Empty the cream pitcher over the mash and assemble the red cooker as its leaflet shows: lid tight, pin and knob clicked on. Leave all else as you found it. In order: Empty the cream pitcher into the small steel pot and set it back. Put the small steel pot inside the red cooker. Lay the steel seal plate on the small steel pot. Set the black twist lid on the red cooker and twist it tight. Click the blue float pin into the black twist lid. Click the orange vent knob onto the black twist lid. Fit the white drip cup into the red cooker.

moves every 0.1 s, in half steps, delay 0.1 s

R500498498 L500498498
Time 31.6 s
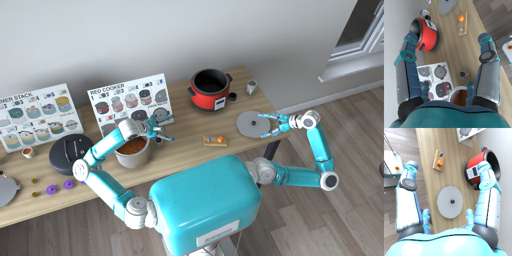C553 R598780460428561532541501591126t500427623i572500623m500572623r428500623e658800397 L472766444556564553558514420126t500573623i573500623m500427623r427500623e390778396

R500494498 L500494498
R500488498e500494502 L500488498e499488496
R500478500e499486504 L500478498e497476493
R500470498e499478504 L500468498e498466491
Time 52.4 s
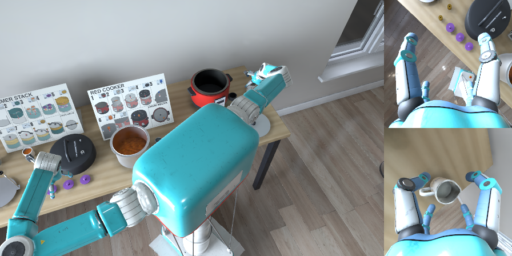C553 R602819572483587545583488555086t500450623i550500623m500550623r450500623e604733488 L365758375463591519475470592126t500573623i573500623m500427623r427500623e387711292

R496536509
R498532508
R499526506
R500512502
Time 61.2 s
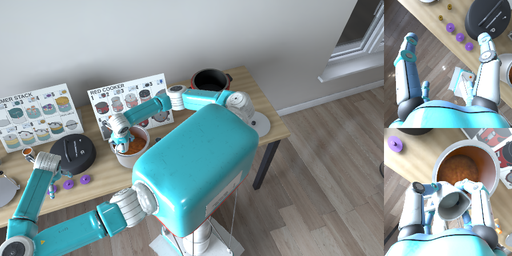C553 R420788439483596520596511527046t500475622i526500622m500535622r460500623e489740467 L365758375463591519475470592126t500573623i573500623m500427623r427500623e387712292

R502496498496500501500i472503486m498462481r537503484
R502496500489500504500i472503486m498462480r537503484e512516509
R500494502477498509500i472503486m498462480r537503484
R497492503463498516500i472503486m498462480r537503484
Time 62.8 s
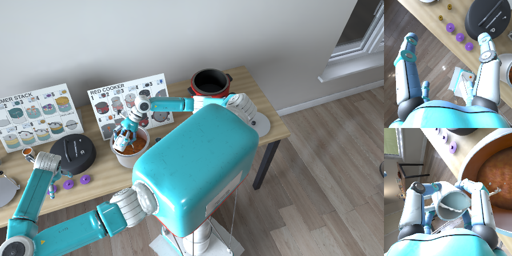C553 R420787441446565447579561495046t500475623i526500622m500535622r461500622e517765478 L365758375463591519475470592126t500573623i573500623m500427623r427500623e387712292

R503496503477500511500i472504486m498462480r537503483
R503496505477500511500i472504486m498462480r537503483
R505496505478500514500i472504486m498462480r537503483
R505498507478500514500i472504486m498462480r537504483
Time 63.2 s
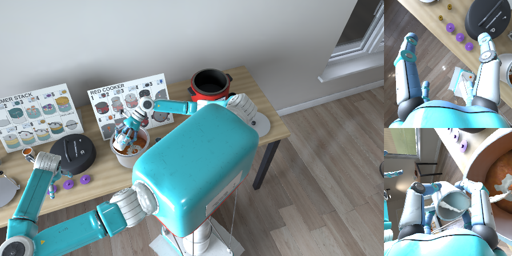C553 R420787442440548436572567483046t500475623i526500622m500535622r461500622e523772474 L365758375463591519475470592126t500573623i573500623m500427623r427500623e387712292

R505498507475500511500i472504486m498462480r537504483
R505494507473500512500i472504486m498462480r537504483
R506494508472500514500i472504486m498462480r537504483
R506496508472500516500i472504486m498462480r537504483
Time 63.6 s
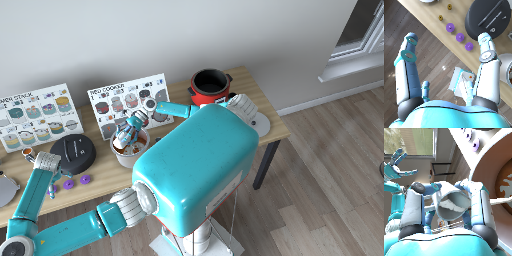C553 R421786443436529428565569470046t500475623i526500622m500535622r461500622e525776470 L365758375463591519475470592126t500573623i573500623m500427623r427500623e387712292

R506496510470498516500i472504486m498462480r537504483
R506496510467498517500i472504486m498462480r537504483
R506492512467500517500i472504486m498462480r537504483
R508484512465500517500i472504486m498462480r537504483
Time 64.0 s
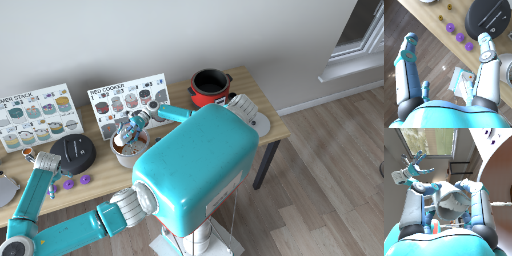C553 R422786445435506425558569455046t500475623i526500622m500535622r461500622e525779465 L365758375463591519475470592126t500573623i573500623m500427623r427500623e387712292

R508480508470498514500t500525486i467500481m500462482r537500485
R505484505481498510500
R503490503490500506500
R502494500
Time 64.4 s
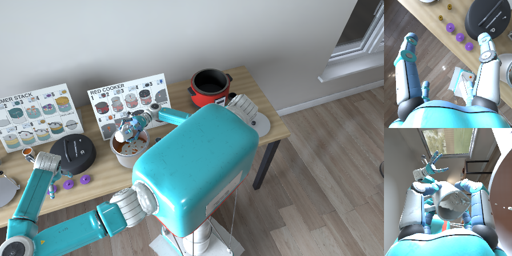C553 R423782447435485425551564443046t500476622i526500622m500535623r460500622e524781460 L365758375463591519475470592126t500573623i573500623m500427623r427500623e387712292

hold
hold
R500496498500500500500
hold
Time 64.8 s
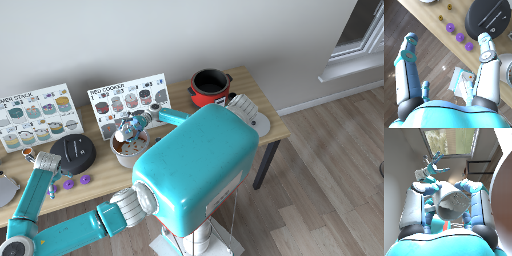C553 R424782447435485425551564443046t500476622i526500622m500535623r460500622e524781460 L365758375463591519475470592126t500573623i573500623m500427623r427500623e387712292

hold
hold
hold
hold
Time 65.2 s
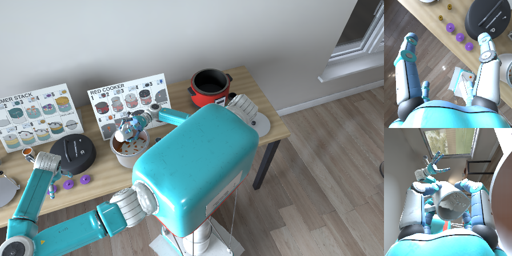C553 R423782447435485426551564442046t500476622i526500622m500535623r460500622e524781460 L365758375463591519475470592126t500573623i573500623m500427623r427500623e387712292

hold
hold
R501500496507500497500
R497502493514500493500
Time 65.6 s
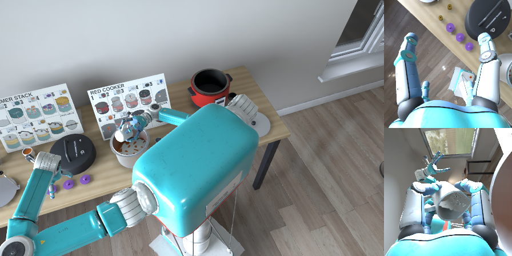C553 R423782447435485425551564443046t500476622i526500622m500535623r460500622e524781460 L365758375463591519475470592126t500573623i573500623m500427623r427500623e387712292

R494506488528500486500
R493512484542500479500e507488530
R492512480556500472500
R491508475567500466500
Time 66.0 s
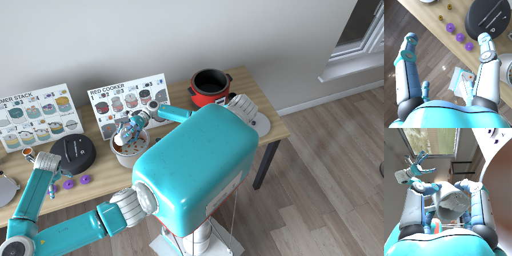C553 R422786444436519426562569464046t500476622i526500622m500535623r460500622e525778467 L365758375463591519475470592126t500573623i573500623m500427623r427500623e387712292

R492504473574500463500
R491500475574502461500e449428552
R492496480576502462500e427420531
R494494482576502462500
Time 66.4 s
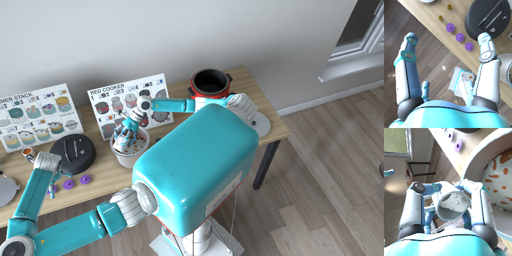C553 R420787440450572451582558501045t500476622i526500622m500535623r460500622e515762478 L365758375462591519475470592126t500573623i573500623m500427623r427500623e387712292

R495492487576502462500
R499492496576502462500
R517490516567502466500
R538488539555500474500
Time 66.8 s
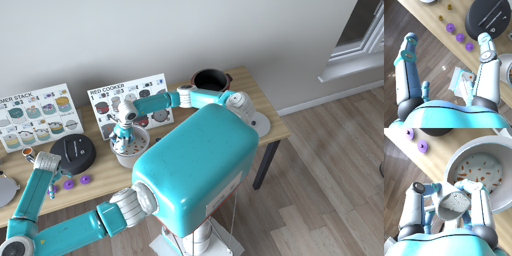C553 R421786441474597499594525524045t500476622i525500622m500535623r460500622e497744475 L364758374463591519475470592126t500573623i573500623m500427623r427500623e387712292

R563486566532498485500
R579484584513496495500e561498567
R586484591505494497500e583506576
R586484591505494497500
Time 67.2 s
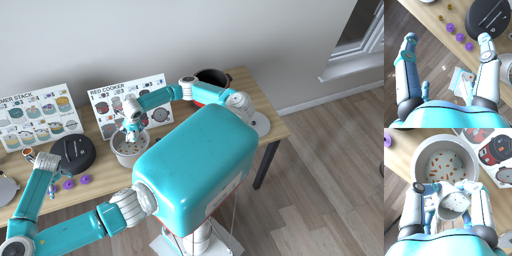C553 R436784458481597514594514530045t500476622i525500622m500535623r460500622e507741487 L365758375463591519475470592126t500573623i573500623m500427623r427500623e387712292

R586484589504496499500
R586484589504496499500
R586486591505496497500
R584486591505496497500
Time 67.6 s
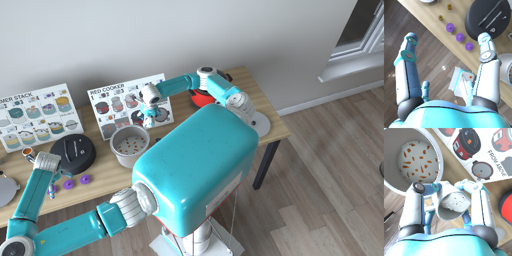C553 R455781478482597517593512534045t500476622i525500622m500535623r460500622e528738500 L365758375463591519475470592126t500573623i573500623m500427623r427500623e387712292

R584484591504496499500
R584484591504496499500
R584484589505496497500
R584484589507494497500
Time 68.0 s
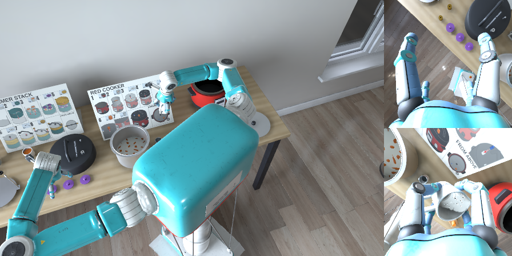C553 R474778497482596520592509537045t500476622i525500622m500535623r460500622e552732506 L365758375463591519475470592126t500573623i573500623m500427623r427500623e387712292

R584484591507494497500
R584486591505496497500
R584486591504496499500
R584486591504496499500
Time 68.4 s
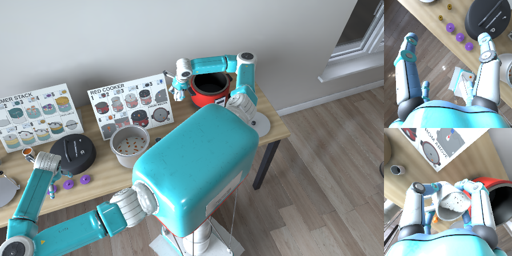C553 R492775517483596523591507541045t500476622i525500622m500535623r460500622e573723505 L365758375463591519475470592126t500573623i573500623m500427623r427500623e387712292

R586484589504496499500
R589486588507496497500
R592490584507496497500
R597492579504496499500
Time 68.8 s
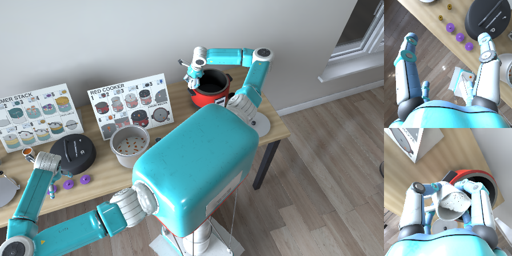C553 R512772536483595526590504544045t500476622i525500622m500535623r460500622e588714500 L365758375463591519475470592126t500573623i573500623m500427623r427500623e387712292

R603496570504496499500
R607500563507494497500
R611504554507494497500
R616508549505496497500
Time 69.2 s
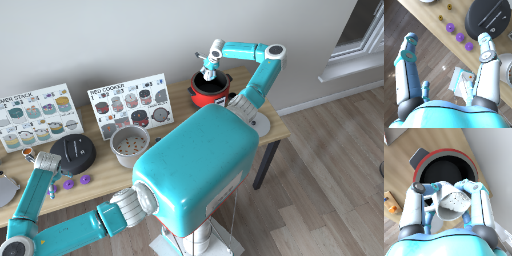C553 R535772550483594530588501548045t500476622i525500622m500535623r460500622e599704493 L365758375463591519475470592126t500573623i573500623m500427623r427500623e387712292

R619510543505496497500
R618512539505496497500
R616518539505496497500
R614528538504494499500
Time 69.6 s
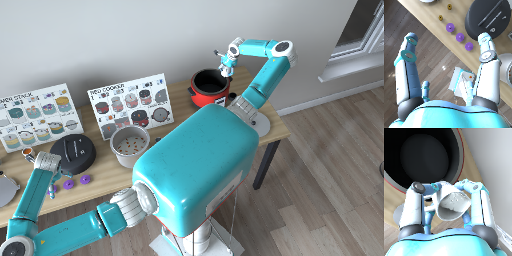C553 R560775559484593533586497551045t500476622i525500622m500535623r460500622e604696487 L365758375463591519475470592126t500573623i573500623m500427623r427500623e387712292

R607548535504494499500
R595568532505496497500
R584584527505496497500
R576592525504496499500
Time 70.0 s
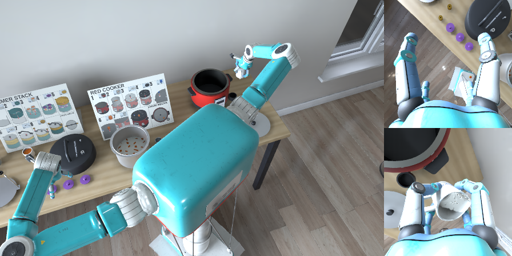C553 R581789567484592535584494554045t500476622i525500622m500535623r460500622e605703488 L365758375463591519475470592126t500573623i573500623m500427623r427500623e387712292

R573596523504496499500
R571594522505498497500
R557586519505498497500
R542576516
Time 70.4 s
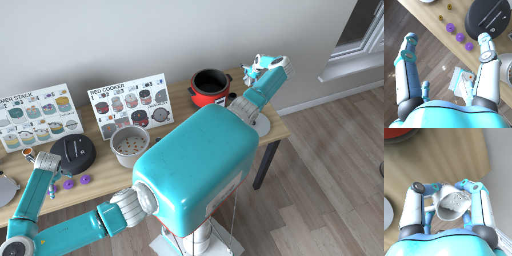C553 R596810571484591537583492555045t500476622i525500622m500535623r460500622e604724490 L365758375463591519475470592126t500573623i573500623m500427623r427500623e387712292

R523566509
R507560504
R502546502
R500530502
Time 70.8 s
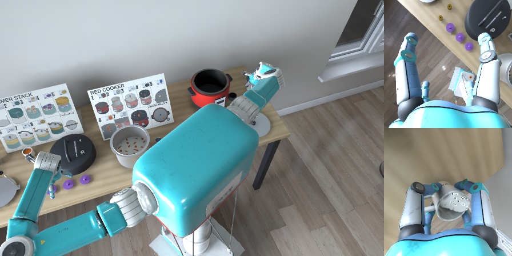C553 R600823572484591537583492555045t500476622i525500622m500535623r460500622e598739491 L365758375463591519475470592126t500573623i573500623m500427623r427500623e387712292

R500518500
R500514498500498500500
Rt500524488i468501482m499461481r538501485
hold
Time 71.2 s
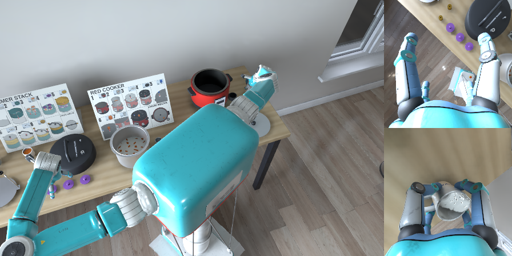C553 R600827572484591537582492556045t500476622i525500622m500535623r460500622e595743491 L365758375462591519475470592126t500573623i573500623m500427623r427500623e387712292

hold
R500500500t500519492i475501488m499469488r530501491
Rt500507498i491500497m500489498r511500498
Rt500499500i501500500m500501500r499500500
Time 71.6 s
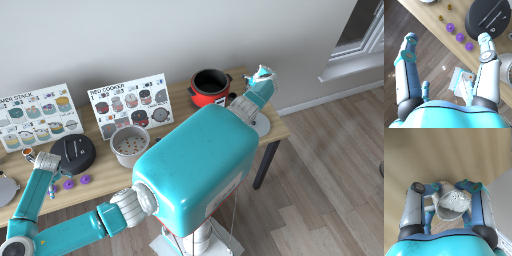C553 R600827572484591537582492556046t500475623i526500622m500535623r460500623e595743491 L365758375463591519475470592126t500573623i573500623m500427623r427500623e387712292

Rt500498500i501500500m500502500r498500500
Rt500497499i502500500m500503500r497500500
Rt500497499i503500500m500503500r497500500
Rt500488500i512500500m500507500r493500500
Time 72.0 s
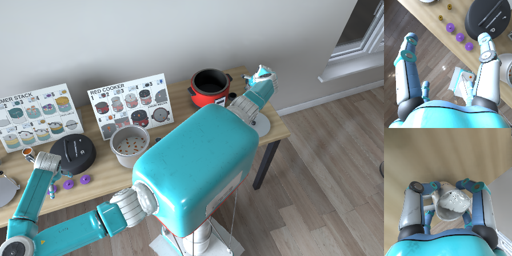C553 R600827572484591537582492556053t500471622i529500622m500538623r457500623e595743491 L365758375463591519475470592126t500573623i573500623m500427623r427500623e387712292

Ri510500500m500504500r496500500
Rm500501500r499500500
Ri503500500m500498500r504500500
Rr506500500
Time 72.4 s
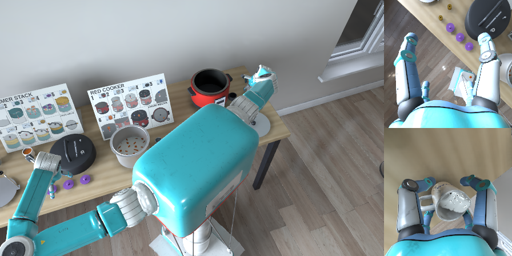C553 R600827573484591537582492556067t500461623i539500623m500541623r454500623e595743491 L365758375463591519475470592126t500573623i573500623m500427623r427500623e387712292

Rr507500500
hold
hold
hold
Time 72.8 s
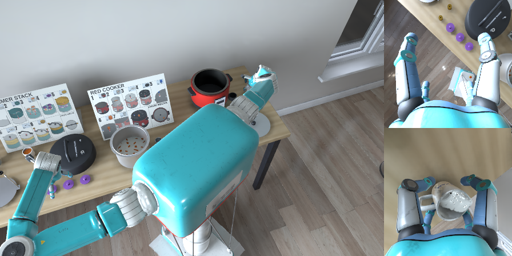C553 R600827572484591537582492556066t500461623i539500623m500540623r459500623e595743491 L365758375462591519475470592126t500573623i573500623m500427623r427500623e387712292

hold
R502494500t500497500i504500500m500502500r498500500 L505502505t500497500i497500500m500503500r503500500
R502492500t500490500i511500500m500509500r490500500 L513506515502502498500t500489500i489500500m500511500r511500500
R502490498m500509500 L524514530503504495500t500488500i488500500m500512500r512500500
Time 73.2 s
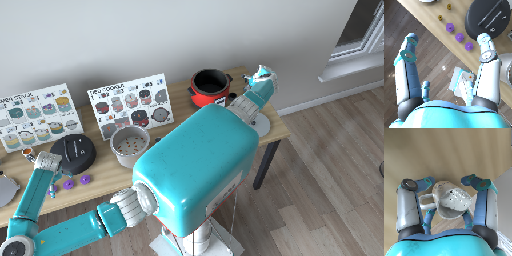C553 R600827573484591537582492556072t500457623i543500623m500543623r457500623e595743491 L366759376463591520476470592123t500568624i568500624m500432624r432500624e387713293

R503486497r493500500 L535520543504506493500t500490500i489500500m500511500r511500500
R505472495i503500500 L546530560506508491500t500493500i489500500m500511500r511500500
R506458493 L557536572509510490500t500495500i489500500m500511500r511500500
R507438487 L562540580509510490500t500495500i489500500m500511500r511500500
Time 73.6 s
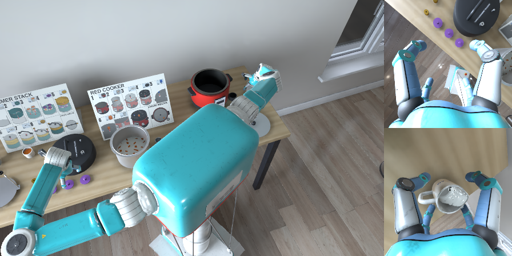C553 R600821572484591537582491556085t500451623i550500623m500549623r451500623e600736490 L376765389470592526479467592096t500556624i553500624m500447624r447500624e383723303

R504422480t500505500i495500500m500495500r505500500e541408491 L565542582507510487500t500494500i489500500m500511500r511500500
R490414473498502502500t500512500i487500500m500488500r512500500 L565542584507512487500t500493500i489500500m500511500r511500500
R470418462495504503500t500508500i491500500m500492500r508500500 L565544584509512488500t500492500i490500500m500510500r510500500
R441426452492506506500t500507499i489500499m500489499r511500499 L565544584509510488500t500491500i495500500m500505500r505500500
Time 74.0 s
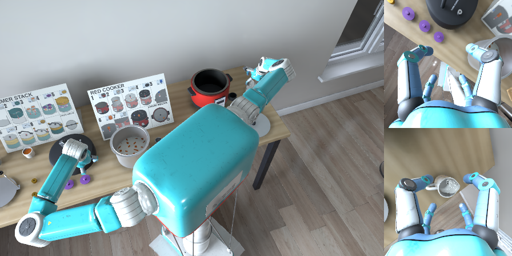C553 R597804567484592537583492555068t500460623i541500623m500541623r459500623e607715488 L390775407481593533484464592076t500548624i541500624m500459624r459500624e381736320

R421430443492506508500t500502500i498500500m500497500r503500500 L565542582509510488500t500492500i496500500m500504500r504500500
R409432438490506508500t500506500i492500499m500492499r508500499 L564540580509512490500t500497499
R407434438490506508500t500515497i480500495m500480495r520500495 L560538577509510490500t500494498i487500497m500513497r513500497
R405438438490508508500t500503500i495500500m500495500r505500500 L553532565508508492500t500497500i499500500m500501500r501500500
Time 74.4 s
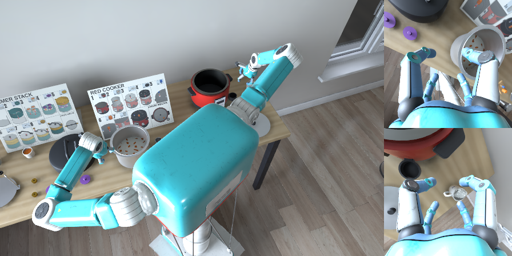C553 R578790555481593532586500551049t500468622i531500621m500530622r469500622e606694485 L404784425492592539487460591062t500540623i535500623m500465623r465500623e385747337

R404446437488508508500t500495501i506500502m500506502r494500502 L542526551506506493500t500494500i494500499m500506499r506500499
R400458434488508509500t500492502 L527516533505506495500t500498501i505500501m500495501r495500501
R398470434490508510500r493500501 L516508520503504497500
R397480431488508508500 L506504508
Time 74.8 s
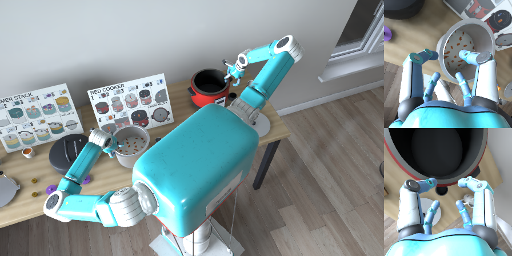C553 R556782541477594526588509546058t500464623i535500623m500535623r465500623e603686483 L410789434498591542489458590058t500536623i535500623m500465623r465500623e388751343

R395488431488510508500
R392496433488510508500
R392502433488508508500
R394504435488508508500
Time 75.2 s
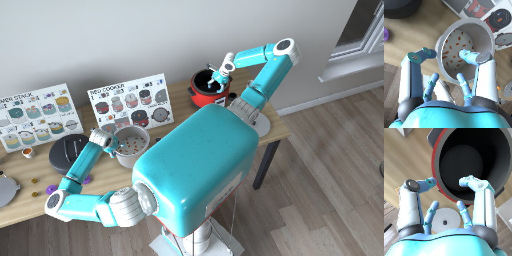C553 R533781526474594520591517539059t500463623i536500623m500536623r463500623e604697487 L411789434498591542489458590060t500537623i537500623m500463623r463500623e388751344

R394504435488510508500
R394504433488510506500
R395506431488508506500
R395506431490508508500
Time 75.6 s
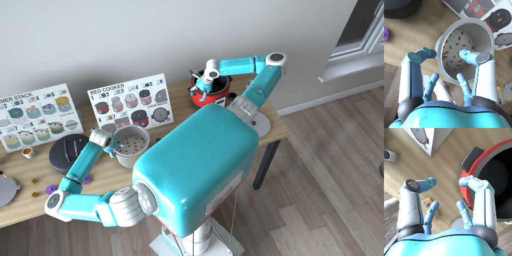C553 R510783512470595513592525530059t500463623i536500623m500536623r463500623e596722496 L411789434498591542489458590060t500537623i537500623m500463623r463500623e388751344

R395506431488508508500
R395504431488508506500
R395504431488508506500
R397506431488508508500
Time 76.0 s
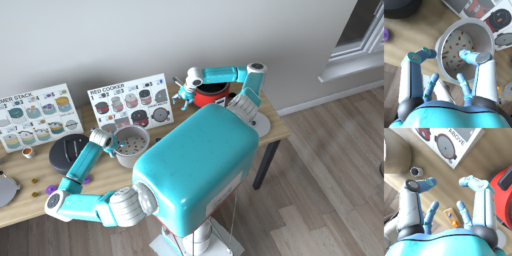C553 R486785497466594507592531522059t500463623i536500623m500536623r463500623e575740501 L411789434498591542489458590060t500537623i537500623m500463623r463500623e388751344

R397506431488508508500
R397506431488508506500
R395506431488508506500
R397506431488508508500
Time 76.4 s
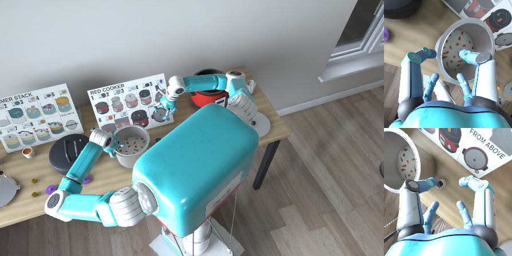C553 R463788483463593501592537513059t500463623i536500623m500536623r463500623e551750499 L411789434498591542489458590060t500537623i537500623m500463623r463500623e388751344

R402504435488508508500
R417502442490508506500
R433502452493506505500
R454502467
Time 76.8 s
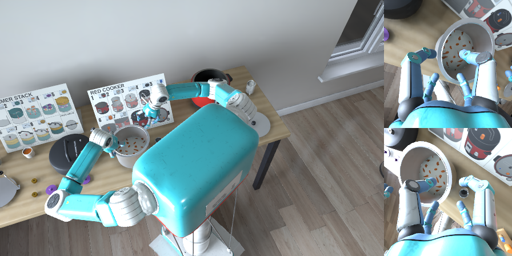C553 R444789470459591497591541505059t500463623i536500623m500536623r463500623e532755493 L410789434498591542489458590060t500537623i537500623m500463623r463500623e388751344

R473500482497502503500
R490498491
hold
hold
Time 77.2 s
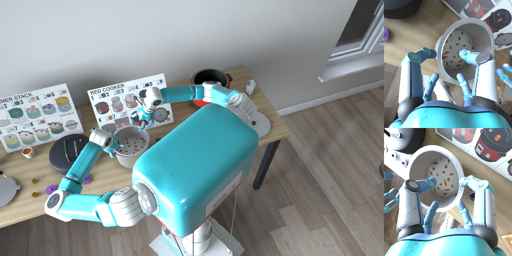C553 R440790468458590496590543503059t500463623i536500623m500536623r463500623e529756492 L411789434498591542489458590060t500537623i537500623m500463623r463500623e388751344

R503506503 L504508499
R505516505 L506522499t500499500i499500500m500501500r501500500
R506532508 L506536499502500500500t500495499i493500499m500507499r507500499
R508542510t500503500i498500500m500498500r503500500 L506544499t500497500i497500500m500503500r503500500
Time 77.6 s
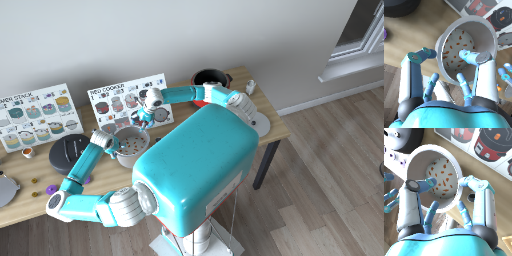C553 R441794469458590496590543503059t500463623i536500623m500536623r463500623e530757491 L411794434498590543489457590057t500535623i535500623m500465623r465500623e389753343

R506542508t500504499i493500499m500493499r506500499 L505546497t500494499i492500498m500508498r508500498
R505538505t500502500i498500500m500498500r503500500 L502540498t500501500i501500500m500499500r499500500
R502534502t500505499i493500498m500492498r507500498 L502532498
R502532500t500500501i501500500m500501500r499500500 L502526498
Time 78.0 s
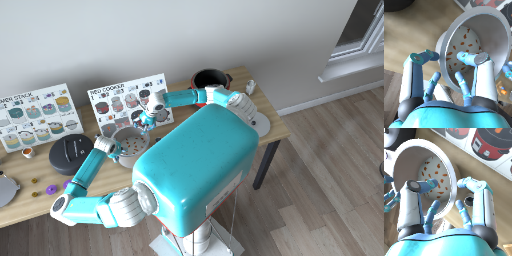C553 R442802471458591496590542504052t500467623i532500623m500532623r467500623e533760490 L412802434498590543489457590050t500532623i531500622m500469622r469500622e391757342

R500526498t500499500m500502500
R500518498r497500501 L500502498
R500508498t500499500
hold
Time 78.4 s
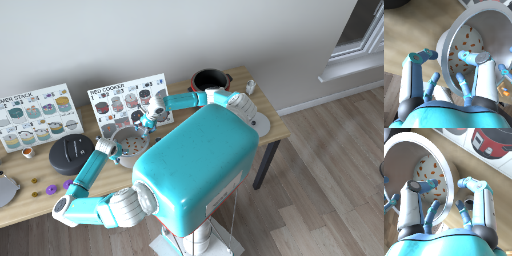C553 R442808471458591496590542504053t500466623i533500623m500533623r467500623e534762489 L412805434498590543489457590054t500534623i533500623m500467623r467500623e392759341

R502498498
hold
Rt500504500i496500500m500496500r504500500 Lt500496500i496500500m500504500r504500500
Rt500505500r505500500
